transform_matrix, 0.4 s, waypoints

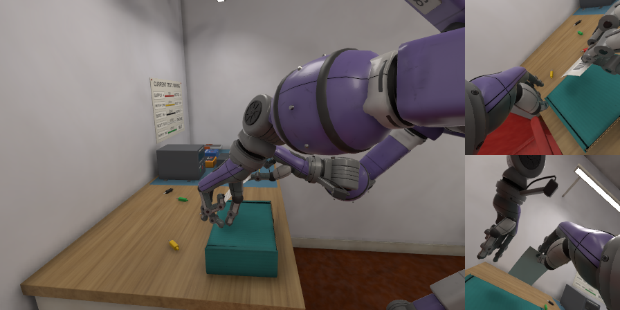R 595 -6 187, 88 3 -47, 47 2 88, 0, tips 15 42 123, 23 51 124, 6 51 125, -10 43 56. L 636 104 130, -7 2 -100, -97 22 7, 21, tips 16 -41 123, 24 -101 126, 6 -54 124, -10 -41 59. Base. Camera 562 522 375, 13 -96 -25, -99 -13 -2
right matrix: -0.035 0.466 0.884 0.595 0.999 0.018 0.030 -0.006 -0.002 0.885 -0.466 0.187; gripper: 0.000; thumb: 0.015 0.042 0.123; index: 0.023 0.051 0.124; middle: 0.006 0.051 0.125; ring: -0.010 0.043 0.056
left matrix: -0.224 -0.972 -0.071 0.636 -0.975 0.223 0.019 0.104 -0.003 0.074 -0.997 0.130; gripper: 0.021; thumb: 0.016 -0.041 0.123; index: 0.024 -0.101 0.126; middle: 0.006 -0.054 0.124; ring: -0.010 -0.041 0.059
base: 0.000 0.000 0.000

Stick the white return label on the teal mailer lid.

right matrix: -0.035 0.466 0.884 0.592 0.999 0.018 0.030 -0.004 -0.002 0.885 -0.466 0.164; thumb: 0.018 0.074 0.104; index: 0.018 0.029 0.112; middle: 0.004 0.031 0.111; ring: -0.010 0.044 0.056
left matrix: -0.224 -0.972 -0.071 0.637 -0.975 0.223 0.019 0.104 -0.003 0.074 -0.997 0.129; gripper: 0.024; thumb: 0.015 -0.037 0.125; index: 0.024 -0.096 0.126; middle: 0.006 -0.056 0.126; ring: -0.010 -0.041 0.066
